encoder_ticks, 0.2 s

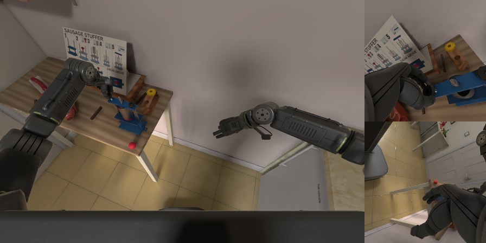R joints 46 57 -75 102 90 -45 -85, 451 -182 193, 37 2 -93, -31 95 -10, 60, tips 13 3 104, 20 75 106, 5 76 105, -9 34 55, -18 33 50. L joints 44 38 -36 70 42 -69 13, 621 338 244, -17 5 -98, -98 0 17, 21, tips 13 -21 104, 20 -53 106, 5 -55 105, -9 -36 47, -18 -35 43. Torso joints 933. Base. Head 0 57. Camera 125 0 789, 54 0 -84, 0 -100 0
2575,2700,1197,3213,3072,1536,1083,60,13,3,104,20,75,106,5,76,105,-9,34,55,-18,33,50,2552,2483,1633,2843,2528,1262,2196,21,13,-21,104,20,-53,106,5,-55,105,-9,-36,47,-18,-35,43,933,0,0,2048,2048,2699

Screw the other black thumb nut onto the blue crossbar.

2575,2700,1197,3213,3073,1536,1083,60,13,3,105,20,75,106,5,77,105,-9,34,54,-18,33,50,2553,2478,1631,2839,2522,1267,2194,6,15,-34,101,18,-42,102,5,-51,103,-9,-36,47,-17,-34,44,933,0,0,2048,2048,2699
